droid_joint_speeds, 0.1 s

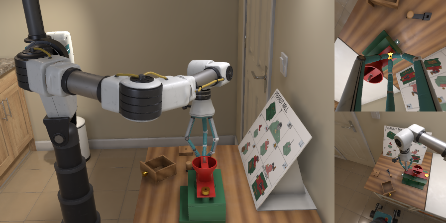R joints 86 38 -93 93 -99 93 -140, 516 -153 140, -1 -17 -99, 96 27 -6, 11, tips 0 -12 199, 10 6 200, -10 6 199. Torso joints 464. Camera 430 -1231 779, -2 92 -40, 100 0 -6

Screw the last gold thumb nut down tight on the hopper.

[-0.06, 0.01, -0.03, 0.01, -0.05, -0.10, -0.58, 0.94, 0.000, 0.000, 0.000, 0.000, 0.000, 0.000, 0.000, 0.000, 0.000, 0.000]
